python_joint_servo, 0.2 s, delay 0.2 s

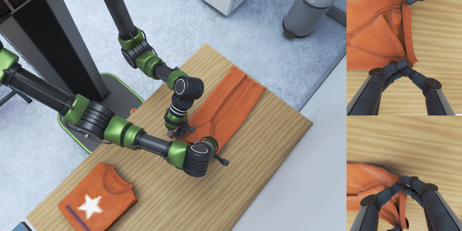R joints -19 49 53 39 -91 102, 699 66 83, 7 2 -100, 18 -98 -1, 0, tips 0 -11 144, 12 1 147, -12 2 145. L joints -8 16 108 43 -104 108, 562 72 84, 19 -7 -98, -8 -100 5, 0, tips 0 3 145, 12 -4 147, -12 -8 146. Torso joints 529. Base. Camera 748 -174 1102, -23 26 -94, 74 67 1
right.servo_j([-0.333, 0.850, 0.933, 0.686, -1.581, 1.773])
right.gripper.move(0.000)
right.move_thumb(0.000, -0.011, 0.144)
right.move_index(0.012, 0.001, 0.147)
right.move_middle(-0.012, 0.002, 0.145)
left.servo_j([-0.145, 0.283, 1.877, 0.759, -1.810, 1.887])
left.gripper.move(0.000)
left.move_thumb(0.000, 0.003, 0.145)
left.move_index(0.012, -0.004, 0.147)
left.move_middle(-0.012, -0.008, 0.146)
torso.move(0.529)
base.move(0.000, 0.000, 0.000)

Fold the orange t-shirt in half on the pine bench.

right.servo_j([-0.386, 0.845, 1.077, 0.616, -1.580, 1.930])
right.move_thumb(0.000, 0.019, 0.125)
right.move_index(0.012, -0.025, 0.130)
right.move_middle(-0.012, -0.021, 0.131)
left.servo_j([-0.048, 0.267, 2.004, 0.886, -1.817, 1.924])
left.move_thumb(0.000, -0.029, 0.122)
left.move_index(0.012, 0.024, 0.130)
left.move_middle(-0.012, 0.016, 0.133)
